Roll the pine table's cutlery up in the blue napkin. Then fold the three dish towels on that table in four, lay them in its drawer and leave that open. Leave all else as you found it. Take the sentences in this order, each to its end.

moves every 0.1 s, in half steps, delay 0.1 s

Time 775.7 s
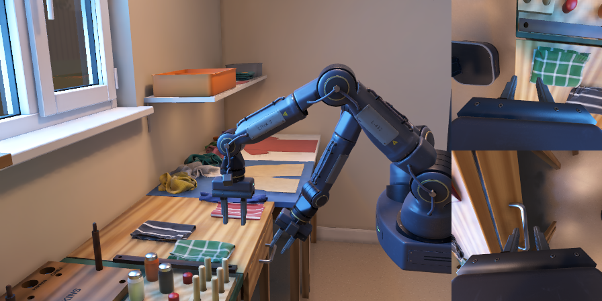C514 R534669590449585513582553479031e593549566 L500626545500600500403500525040e566529525

R485522504
R485520504
R487516505
R494512503
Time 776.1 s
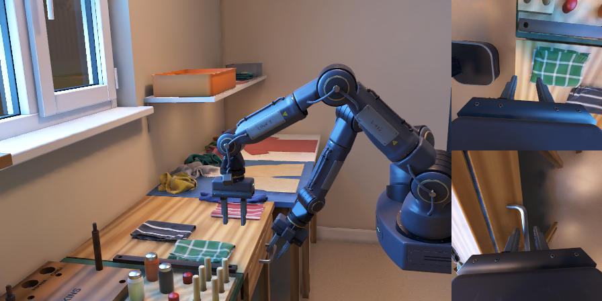C514 R530674591448585513582553479028e590554566 L500626545500600500403500525040e566529525

R498506502
hold
hold
R502498502500500500472
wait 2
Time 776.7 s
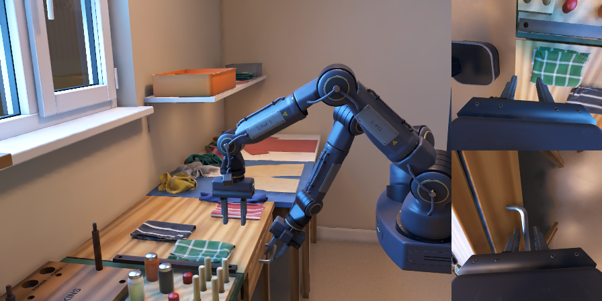C514 R529676591448585513582553479028e589555567 L500626545500600500403500525040e566529525

hold
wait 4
R506500499
R508500499
R512500497
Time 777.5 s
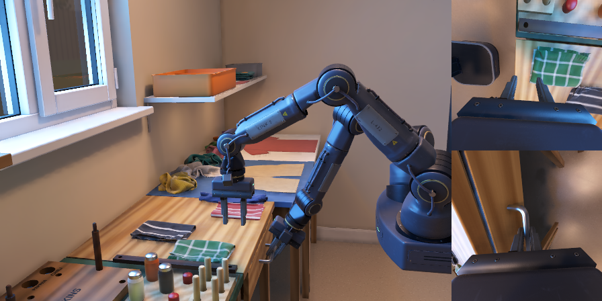C514 R529675591448585513582553480012e589555567 L500626545500600500403500525040e566529525

R517502496
R521502494
R521502494500502498500
R521502494
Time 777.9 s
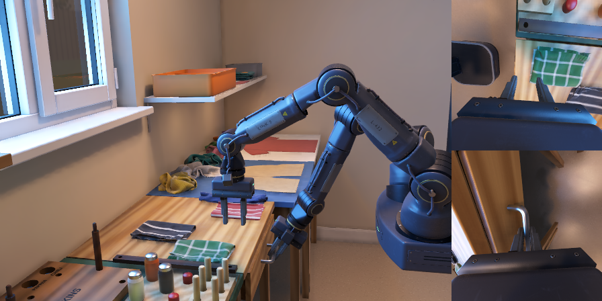C514 R531675591448584513582554480012e590555565 L500626545500600500403500525040e566529525

R521502494
R521502494498502496500
R521502494
R519502494
